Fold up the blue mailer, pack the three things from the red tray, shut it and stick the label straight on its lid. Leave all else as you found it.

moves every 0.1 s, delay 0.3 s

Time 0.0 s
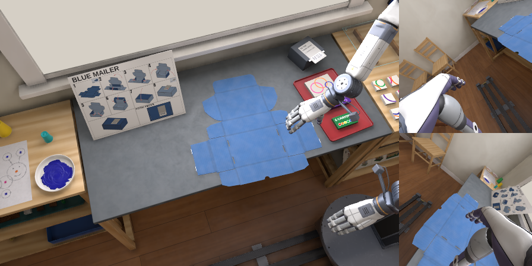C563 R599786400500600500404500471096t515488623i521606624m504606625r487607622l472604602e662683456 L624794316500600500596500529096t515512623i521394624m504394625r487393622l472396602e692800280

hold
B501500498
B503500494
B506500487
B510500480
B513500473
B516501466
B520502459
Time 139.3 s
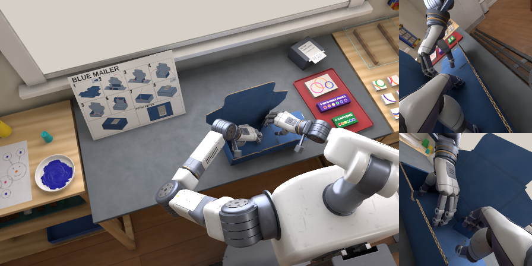C563 R577825418471593522425464555041t514519625i521576625m505575625r488576622l473578609e681784354 L550834402502600502405502468096t516511623i521394624m504392625r487393622l472397603e479782330

hold
Lt500497501m500505501
Rm500501501 Lm500506502
Lt500496501
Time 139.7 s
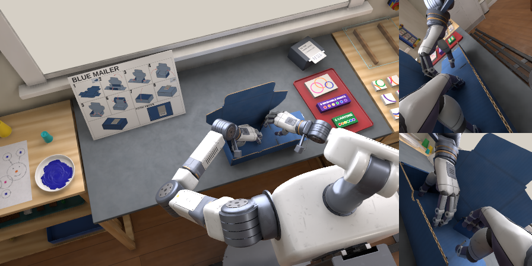C563 R577825418471593522425464555041t514519625i521576625m504575625r488576622l473578609e681784354 L550834402502600502405503467096t516510622i521394624m504392625r487393622l472397603e479782330

Lt500496501
Lm500506502
R501501501
R512501501499497499500
R525500502498494498500 Lm500507502
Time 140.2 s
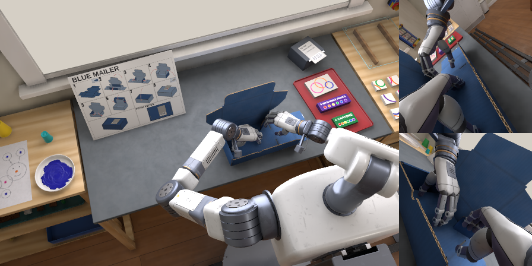C563 R577826418471593522425464555042t514519625i521576625m504576625r488576622l473578609e681784354 L550834402502600502405502467096t516511622i521394624m504392625r487393622l472397603e479782330

R534500508498492498500
R535500513498491498500
R536499508498491497500m500499500
R537496498498491497500
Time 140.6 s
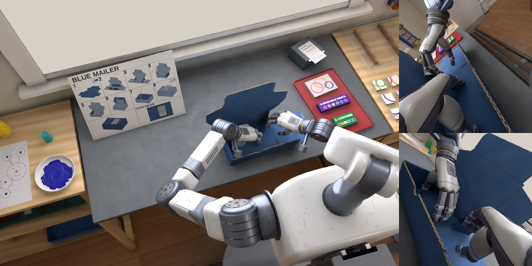C563 R582825418471594520422465552042t514519625i521576625m504576625r488576622l473578609e686779356 L550834402502600502405502467096t516511623i521394624m504392625r487393622l472397603e479782330

R541496486498491496500 Lt499497501m500507503
R547496483497491496500 Lm500508503
R547499476497492496500e526466482
R543501469498493497500 Lt499497500
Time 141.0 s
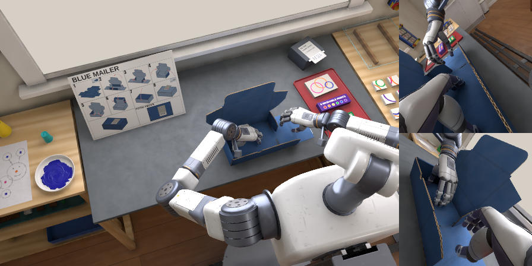C563 R596825420473595515415469543042t514519625i521576625m504575625r488576622l473578609e697761364 L550834402502600502405502468096t516511623i521394624m504393625r487393622l472397603e479782330

R531504458498495497500
R518505452
R500504459499500498500 Lt500497501
R485502475499501499500 Lm501507501
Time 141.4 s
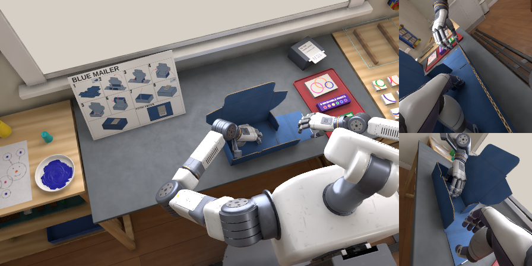C563 R615824410477597509409475534041t514519625i521576625m504575625r488576622l473578609e708746358 L550834402503600502405503467096t515511623i521394624m504393626r487393622l472397603e479782330

R477500487
R476500491499502500500
R477499492 Lm501507502
R482500496500502500500
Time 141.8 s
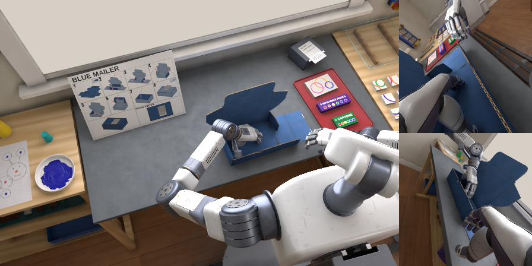C563 R618825394479597508408477533041t514519625i521576625m504575625r488576622l473578609e712740353 L550834402502600502406503467096t515510623i521394624m504393626r487393622l472397603e479782330

R489501500 Lt500498500
R496503507500500500500
R500502516500498500500
R499501526500496500500
